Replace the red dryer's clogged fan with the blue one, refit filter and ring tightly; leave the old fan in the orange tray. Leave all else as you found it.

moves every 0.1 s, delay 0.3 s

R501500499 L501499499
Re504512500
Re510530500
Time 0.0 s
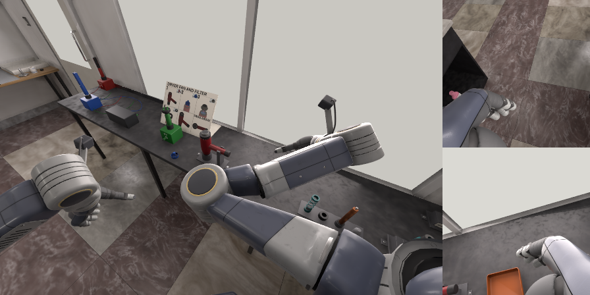C543 R551597351440568543577533555096t515488623i521606624m504606625r487607622l472604602e490575295 L420610309526589537594468510096t515512623i521394624m504394625r487393622l472396602e372578252

R502499499e516540500
Re521541500
Re522539498
R501500499e524536497
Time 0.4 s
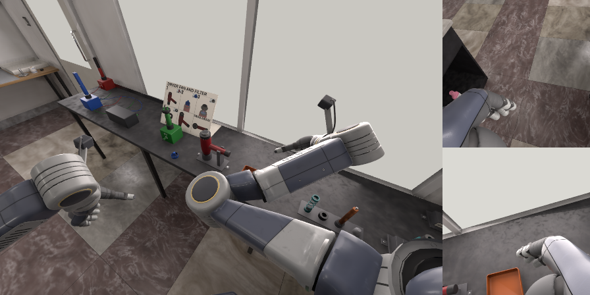C543 R551597351441568543577533554096t515488623i521606624m504606625r487607622l472604602e492581295 L420610309526589537594468510096t515512623i521394624m504394625r487393622l472396602e372578252

Re525533497
Re527531497
Re528528496
R501500499e522521496
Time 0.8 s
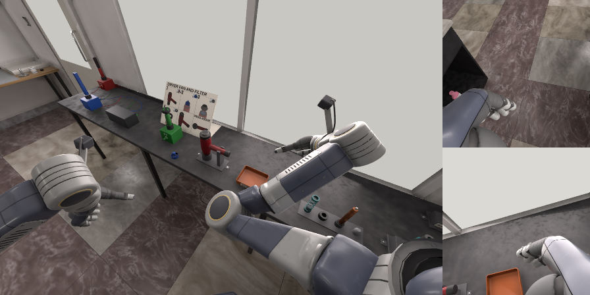C543 R551597351441568543577533554096t515488623i521606624m504606625r487607622l472604602e501598294 L420610309526589537594468510096t515512623i521394624m504394625r487393622l472396602e372578252

Re511510498
hold
hold
hold
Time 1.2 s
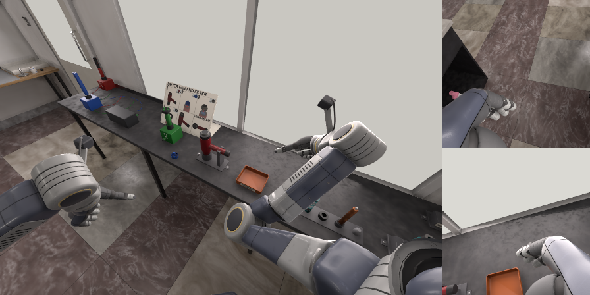C543 R551597351441568543577533554096t515488623i521606624m504606625r487607622l472604602e512610293 L419610309526589537594468510096t515512623i521394624m504394625r487393622l472396602e372578252

R501497499 L501497499
R501490499e500490501 L501489499e500491501
R501481499e500482500 L501481499e500482501
R501477499e500478500 L501477499e500478501
R501479498e500479500 L501479499e500479501
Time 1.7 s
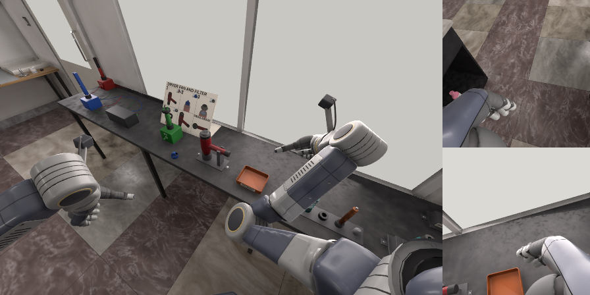C543 R551596351441568543577533554096t515488623i521606624m504606625r487607622l472604602e513610293 L420610309526589537594468511096t515512623i521394624m504394625r487393622l472396602e372579252

R501484499e500483497 L501483499e500482500
R501491499e500491497 Le500490499
R501498499 L501498499
hold
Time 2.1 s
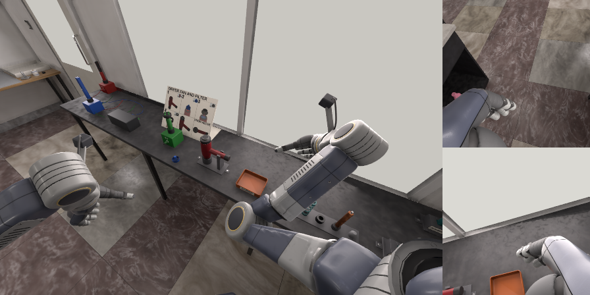C543 R551596351441568543577533555096t515488623i521606624m504606625r487607622l472604602e513611293 L419609309526589537594468510096t515512623i521394624m504394625r487393622l472396602e372579252

hold
hold
hold
B502503497
B507508492
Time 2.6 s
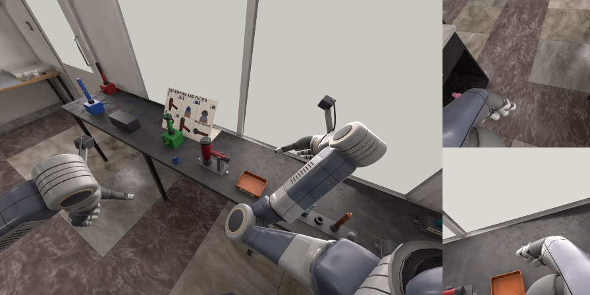C543 R551597351440568543577533555096t515488623i521606624m504606625r487607622l472604602e513610292 L420610309526589537594468510096t515512623i521394624m504394625r487393622l472396602e372578252

B513514486
B518520480
B523526474
B527531469
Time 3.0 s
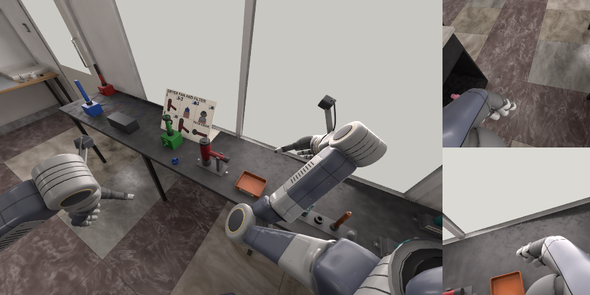C543 R551597351440567544577533555096t515488623i521606624m504606625r487607622l472604602e513610293 L419610310526589538594468510096t515512623i521394624m504394625r487393622l472396602e372579252

B532536464
B536540459
B540543455
B542546453
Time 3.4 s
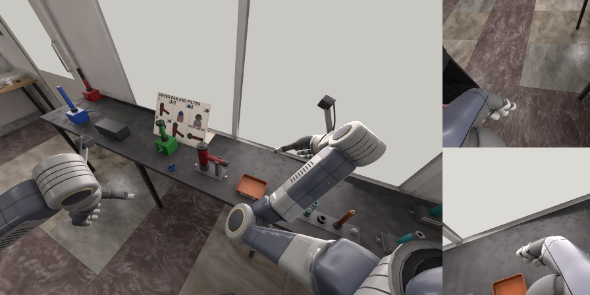C543 R551597351440568543577533555096t515488623i521606624m504606625r487607622l472604602e514610292 L419610310526589537594468510096t515512623i521394624m504394625r487393622l472396602e374578249

B545548450
B547550448
B548551447
B548552446
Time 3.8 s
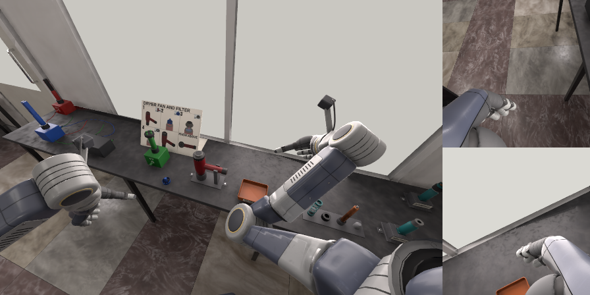C543 R551597351440568543577533555096t515488623i521606624m504606625r487607622l472604602e515610291 L419610310526589537594468510096t515512623i521394624m504394625r487393622l472396602e375578248

B549552446
B548551447
B546549449
B543547452
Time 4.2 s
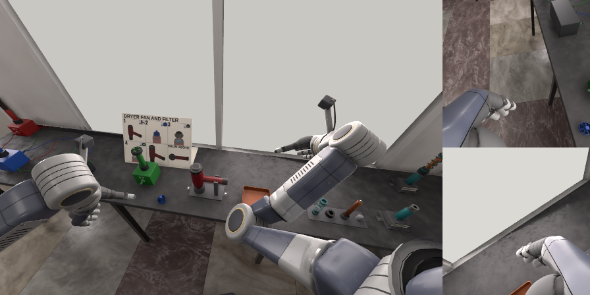C543 R551597351441568543577533555096t515488623i521606624m504606625r487607622l472604602e515610291 L420610310526589537594468510096t515512623i521394624m504394625r487393622l472396602e375578248

B540544455
B537540458
B533536462
B529532467
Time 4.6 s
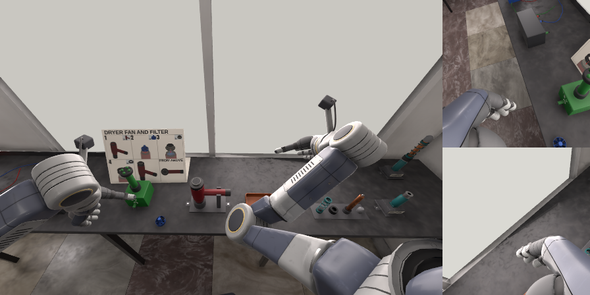C543 R551597351441568543577533555096t515488623i521606624m504606625r487607622l472604602e516610291 L420610309526589537594468511096t515512623i521394624m504394625r487393622l472396602e375578248

B524528473
B519522478
B514516484
B509510490
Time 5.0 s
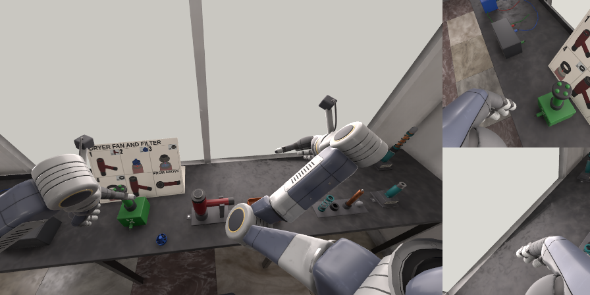C543 R551597350441568543577533555096t515488623i521606624m504606625r487607622l472604602e515610291 L420610309526589537594468510096t515512623i521394624m504394625r487393622l472396602e374578249

hold
hold
hold
hold
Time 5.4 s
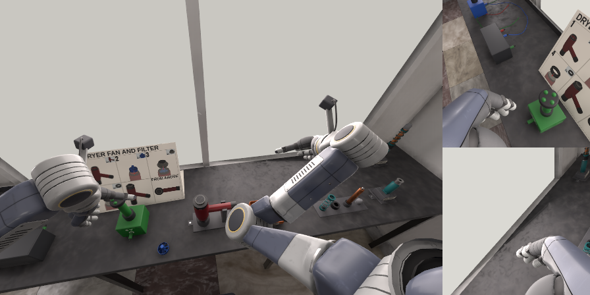C544 R552597350441568543577533555096t515488623i521606624m504606625r487607622l472604602e514610292 L420610309526589537594468510096t515512623i521394624m504394625r487393622l472396602e373578251

hold
hold
hold
hold
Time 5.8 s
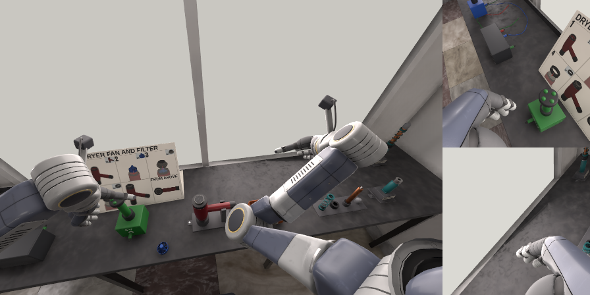C543 R551597351440568543577533555096t515488623i521606624m504606625r487607622l472604602e513610293 L419610309526589537594468510096t515512623i521394624m504394625r487393622l472396602e372578252

hold
hold
Rr500499500
Ri501500500m501500500r500480501l501492504
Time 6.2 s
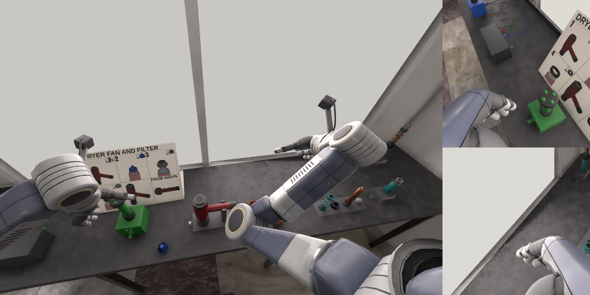C543 R551597351441568543577533555096t515488623i521606624m504606625r487607622l472604602e513610292 L420610309526589537594468510096t515512623i521394624m504394625r487393622l472396602e372578252

Ri502500500m502500500r501448487l503463506
Ri502500500r502438457l507439486
Rr502461448l506448460
Rr502488463l504476456
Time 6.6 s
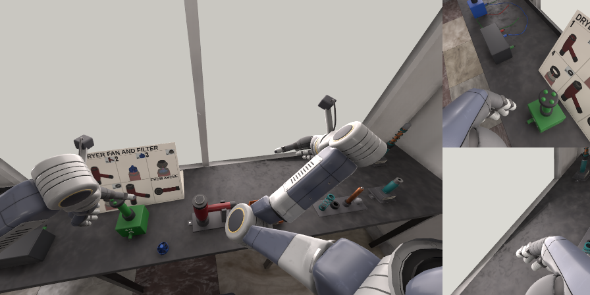C543 R551597351441568543577533555096t515488623i522605624m505606625r488592623l473598605e513610292 L420610309526589537594468510096t515512623i521394624m504394625r487393622l472396602e372578252

Rr501499488l500497472
Rr500500498l500500492
Rr500500498l501500498
Rr500501497l500500498 Lr500502500
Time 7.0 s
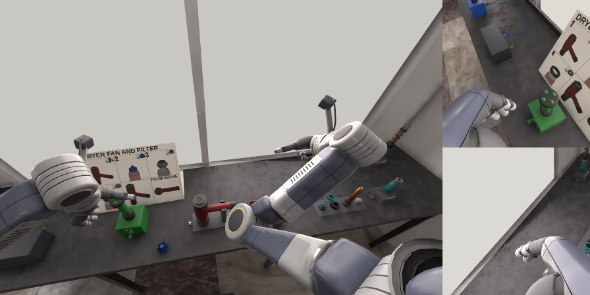C543 R551597351441568543577533555096t515488623i523606624m506606625r490540570l479538566e513610293 L420610309526589537594468510096t515512623i521394624m504394625r487393622l472396602e372578252

Rr500500498l500500498 Li501500500m501500500r500520501l501508504
Rr500500499l500500499 Li502500500r501551487l503537506
Li502500500m502500500r502561457l507561486
Rl500501500 Lr502540448l506552460
Ll504524456
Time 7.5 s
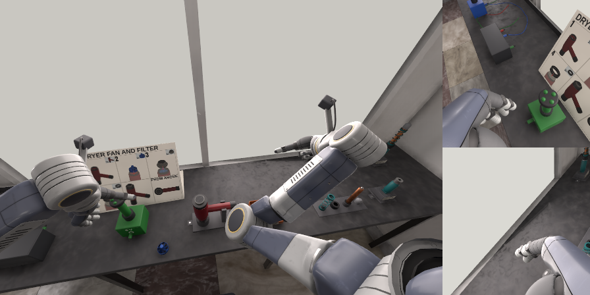C543 R551597351441568543577533555096t515488623i523606624m506606625r490540567l479538560e513610292 L420610309526589537594468510096t515512623i522395624m505394625r487408622l473402605e372578252

Lr501501488l500503472
Lr500500498l500500492
R499500499t500504501i500493501m500496500 L501499499500501500500t500496501i500507501m500504500r500500497l500499496
R491504497498501498500t500512501i500487501m500488500 L500500499500506502500t500488501i500515501m500512500e497490496
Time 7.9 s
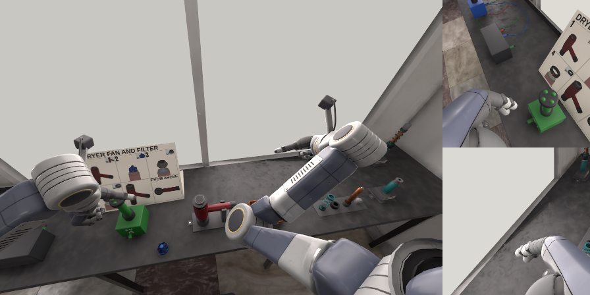C543 R551597351441568543577533555096t515488623i523606624m506606625r490540567l478539560e513610292 L420610309526589537594468510096t515512623i523394624m506394625r490460570l479462566e372578252

R482508495496502496500t500508501i501493500m500488500 L498500499500512505500i501514500m500512500e493476491
R470513493494503493500t500506500i501496500m500495500 L497500499499519507500t500487500i501511500m500512500e490462486
R462517491492504491500t500501500i500499500 L497501499499525508500t500488500i500512500m500512500e492468481
R457519491490504490500t500511501i499493501m500496500r500500498l501500499 L496501499499528509500t500487500i500506500m500512500
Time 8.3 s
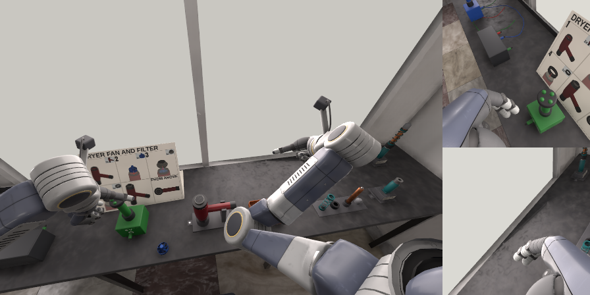C543 R548598350442570543578532553085t515496624i523595625m506598625r490540567l478539560e512611291 L419610309526590535595470505084t515504624i523407626m506402625r490460567l478461560e372577251

R455520491490504490500t500503500i500498500m500497500r500500499 L496501499499529510500t500494500i500505500m500505500
R455522491490504490500t500510501i500495501m500495500r500500499l500500499e484502468 L497501500499529510500t500496500i500503500m500505500
R455522491490504490500t500497500i500502500m501500500r500500501l500500501e473492468 L497501500499530510500t500496500m500502500r500500499
R455521491490505491500l500500501e469485470 L497501499499530511500t501483498i499509499m500509498r500500497l501500498e499497475
